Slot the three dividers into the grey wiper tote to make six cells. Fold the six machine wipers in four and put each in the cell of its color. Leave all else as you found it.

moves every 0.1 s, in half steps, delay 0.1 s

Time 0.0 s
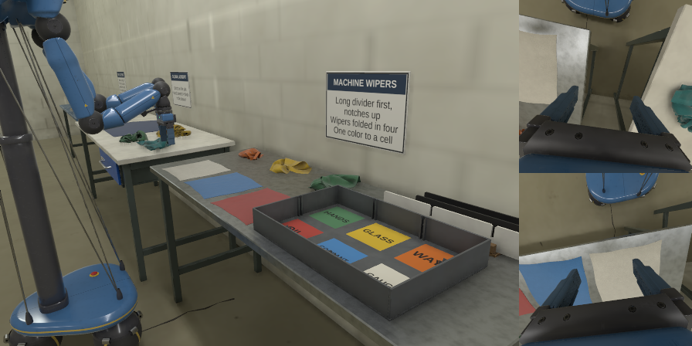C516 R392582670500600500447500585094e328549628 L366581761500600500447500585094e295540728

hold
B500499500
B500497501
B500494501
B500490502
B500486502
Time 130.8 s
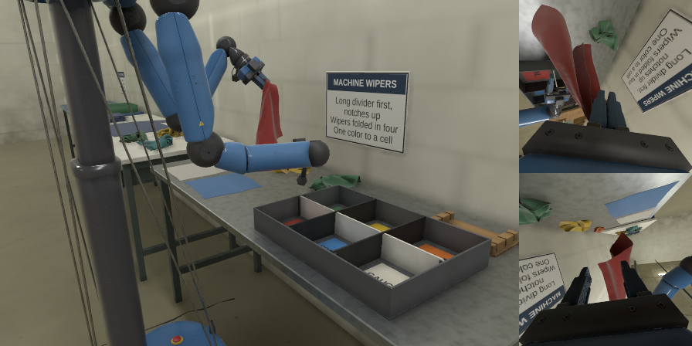C516 R521574567472520594404499472055e461550489 L510525609569571484565450558006e424544594

hold
hold
hold
hold
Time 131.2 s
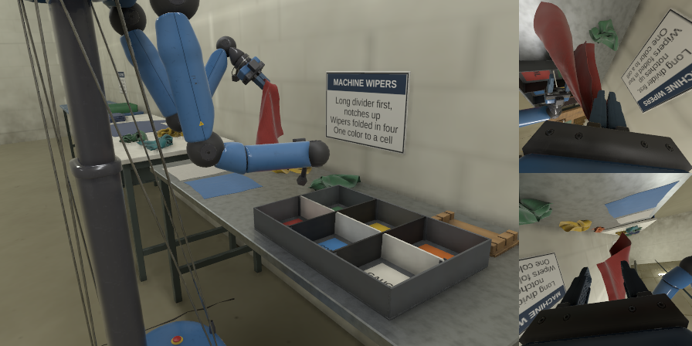C516 R521574567472520594404499472055e461550489 L510525609569571484565450558006e424544594

hold
hold
hold
hold
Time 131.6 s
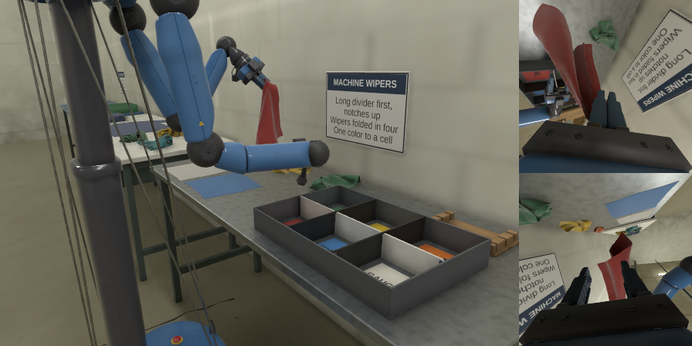C516 R521574567472520594404499472055e461550489 L510525609569571484565450558006e424544594

hold
hold
hold
hold
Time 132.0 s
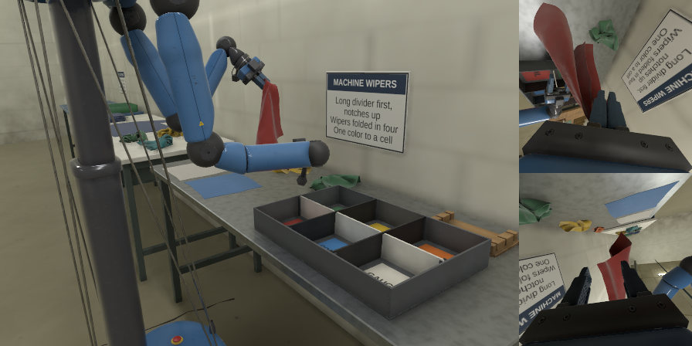C516 R521574567472520594404499472055e461550489 L510525609569571484565450558006e424544594

hold
hold
hold
hold
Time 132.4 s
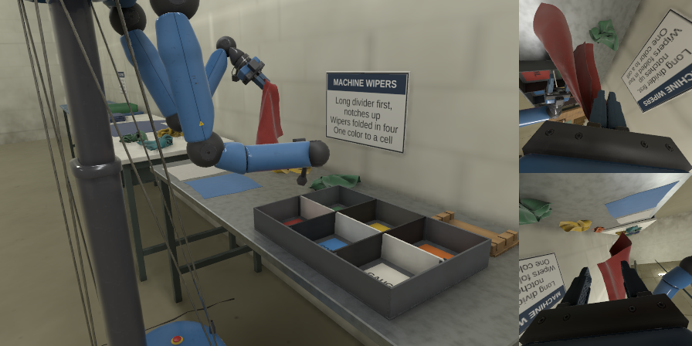C516 R521574567472520594404499472055e461550489 L510525609569571484565450558006e424544594

hold
hold
hold
hold
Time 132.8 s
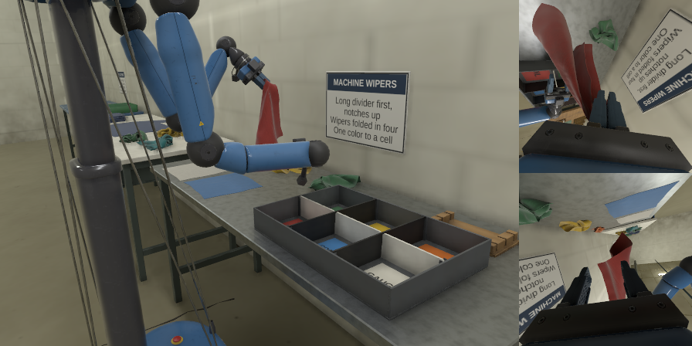C516 R521574567472520594404499472055e461550489 L510525609569571484565450558006e424544594

hold
hold
hold
L499500498502504499500
R500498500500498500500 L499500496502508496500
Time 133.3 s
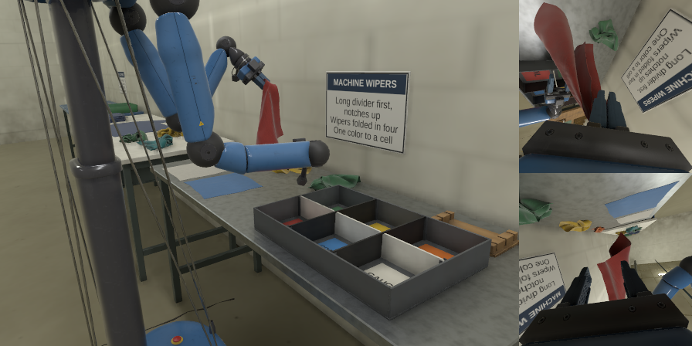C516 R521574567472520594404499472055e461550489 L510525609569570484565450557006e424544594

R500498500500496500500 L499500493503512495500
R502496499500494500500 L498498491505516493500
R503496500500494500500 L496498488507518492500
R503496500500494500500 L494500487508522491500
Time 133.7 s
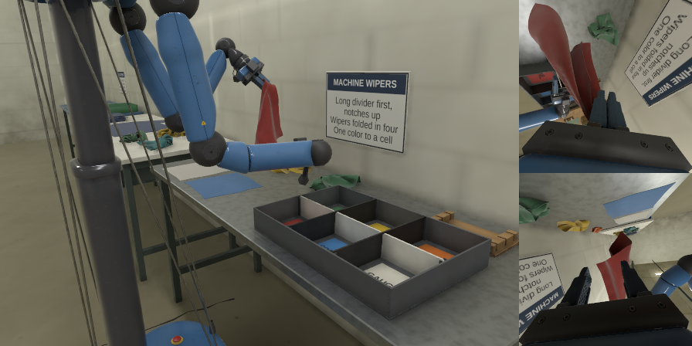C516 R521574567469520593405499468055e464550490 L509525607570568478568444547006e422545594

R502496499500494500500 L494500487510524490500
R502494499502492499500 L496500485510524490500
R503494500502492499500 L496500485510524490500
R504496499500494500500 L496500485507524489500
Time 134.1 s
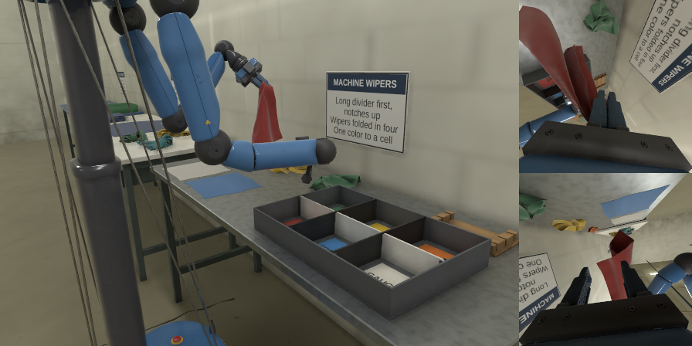C516 R522573567464519591407500463055e467549491 L508525604571564470571436530006e420546593

R503496500500494500500 L494500487507524489500
R503494500500492500500 L494500487510522490500
R502494499501492502500 L494500487510522490500
R502496499501492502500 L494500487508524491500
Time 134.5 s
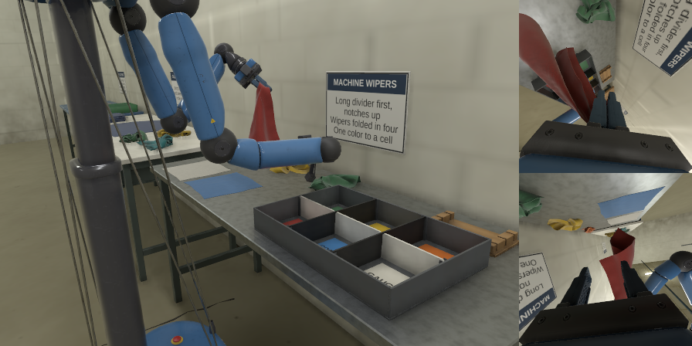C516 R522572567459519589409499458055e471548492 L507525601570561462569429513006e419546593

R503496500500494500500 L493500485508524491500
R503494500500494500500 L496500485508524491500
R504494499500492500500 L494500487508524488500
R503496497500492500500 L494500487508524488500
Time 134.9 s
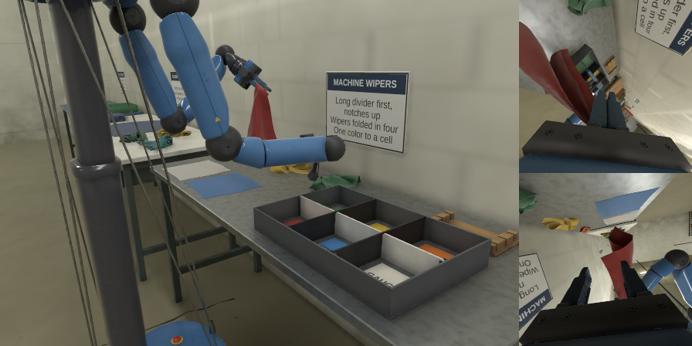C516 R523571567454519587412500453055e475547493 L506525598566558453564423496006e419546594

R502496499500494500500 L494502487508522491500
R503494500502494499500 L493500485508522491500
R503494500500492500500 L491500486510524490500
R502496499500492500500 L493500488510524490500
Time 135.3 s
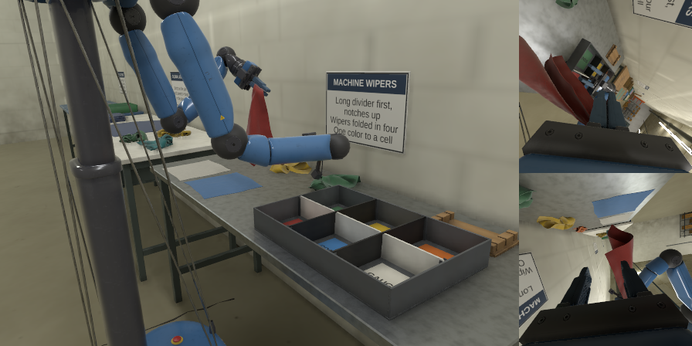C516 R524570567450518585414500449055e477547494 L505525595562557446557420482006e419546594

R502496499500492500500 L494500487508524491500
R503496500500492500500 L494502487508524491500
R504494499500494500500 L494502487510524490500
R503494497500494500500 L491500486510522490500
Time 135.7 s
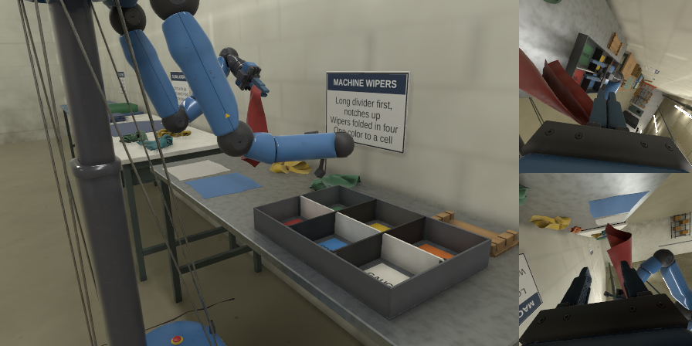C516 R524569567445518581417500444055e481545495 L504526592556556439546418467006e420545595

R502496499501494502500 L493500488508520491500
R500496500503494500500 L495500491505516493500
L497500493503512495500
R502498499500498500500 L496500495503510495500
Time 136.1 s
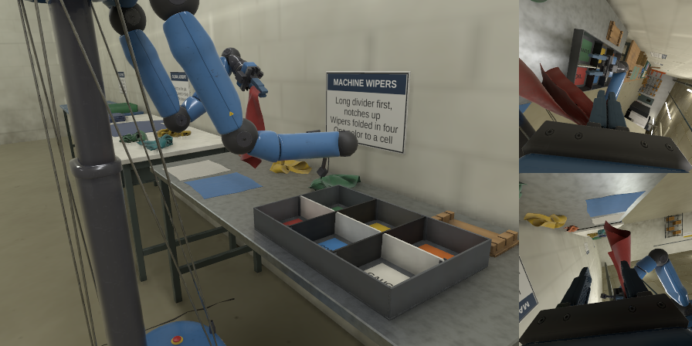C516 R525568567441517579420500441055e484544497 L502526590550556434535417457006e421545595

hold
R500500500
hold
hold
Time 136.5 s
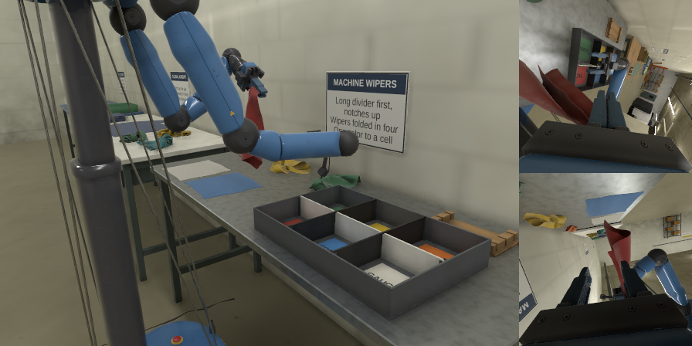C516 R525568567441517579420500440055e484544497 L502526589549556433533417455006e422545595

hold
hold
hold
hold
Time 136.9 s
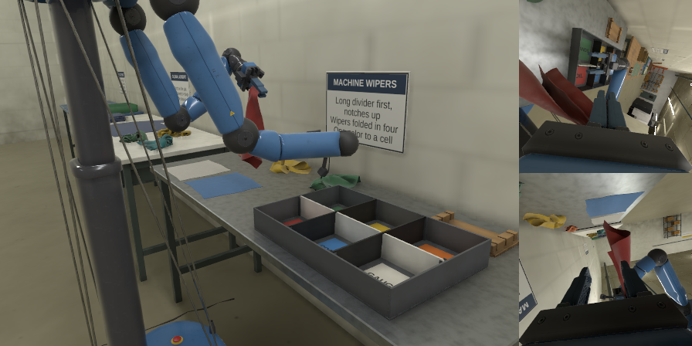C516 R525568567441517579420500440055e484544497 L502526589550556433533417455006e422545595

hold
hold
hold
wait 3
R495500504500498500495
